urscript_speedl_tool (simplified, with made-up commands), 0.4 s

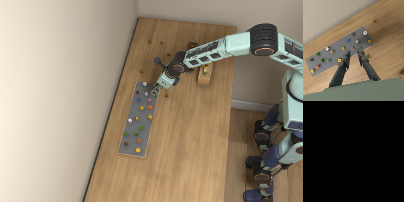R -26 1344 983, -39 90 18, 43 0 90, 27. Base. Camera 1468, -3 83 56, 100 3 0

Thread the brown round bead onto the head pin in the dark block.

speedl(in_tool([-0.001, -0.238, 0.053, 0.21, -0.02, -0.46]), a=5)
rq_move(205)
set_base([0.000, 0.000, 0.000])
